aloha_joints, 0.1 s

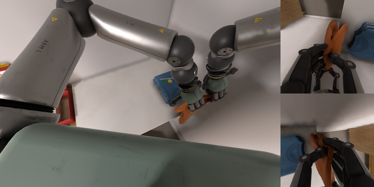R joints 137 29 -145 126 -71 19 -45, 413 -329 207, -9 -40 -91, -84 -46 29, 5, tips 0 -6 142, 23 1 143, 0 17 148, -23 8 145. L joints 103 1 -96 110 -51 0 54, 350 -220 213, -3 -49 -87, 85 44 -28, 4, tips 0 8 144, 23 -8 146, 0 -14 148, -23 -9 146. Torso joints 739. Base. Camera 122 6 650, 50 6 -86, 12 -99 0
[1.794, 0.012, -1.681, 1.925, -0.899, 0.007, 0.934, 0.03, 0.000, 0.008, 0.144, 0.023, -0.008, 0.146, 0.000, -0.014, 0.148, -0.023, -0.009, 0.146, 2.391, 0.498, -2.539, 2.198, -1.239, 0.331, -0.787, 0.04, 0.000, -0.006, 0.142, 0.023, 0.001, 0.143, 0.000, 0.017, 0.148, -0.023, 0.008, 0.145, 0.739, 0.000, 0.000, 0.000]

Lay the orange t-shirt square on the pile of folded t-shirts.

[1.790, 0.021, -1.683, 1.923, -0.895, 0.011, 0.925, 0.00, 0.000, 0.001, 0.140, 0.023, -0.006, 0.145, 0.000, -0.004, 0.144, -0.023, -0.006, 0.144, 2.382, 0.488, -2.536, 2.185, -1.239, 0.336, -0.791, 0.00, 0.000, 0.008, 0.134, 0.023, -0.001, 0.142, 0.000, 0.000, 0.141, -0.023, -0.001, 0.141, 0.739, 0.009, 0.006, 0.000]
